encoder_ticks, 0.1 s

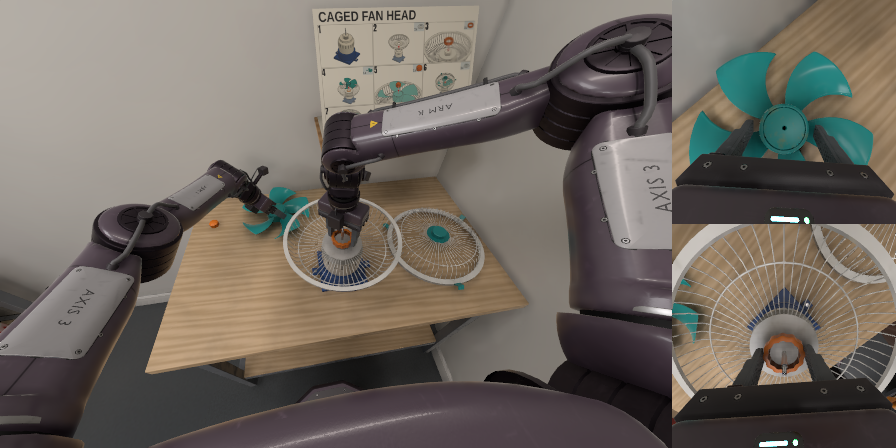R joints 119 21 -123 100 -65 22 -155, 488 -93 165, 0 -1 -100, -64 -77 0, 57. L joints 82 5 -125 23 -33 36 85, 750 111 37, 30 -37 -88, -77 -64 1, 86. Torso joints 743. Base. Head -10 49. Camera 135 -14 631, 64 -11 -76, -17 -99 0
3399,2288,651,3180,1313,2302,290,57,2982,2103,622,2312,1676,2458,3018,86,743,0,0,2048,1935,2603

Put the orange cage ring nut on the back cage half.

3394,2287,649,3180,1317,2297,291,47,2979,2101,622,2310,1676,2456,3019,46,743,0,0,2048,1935,2603
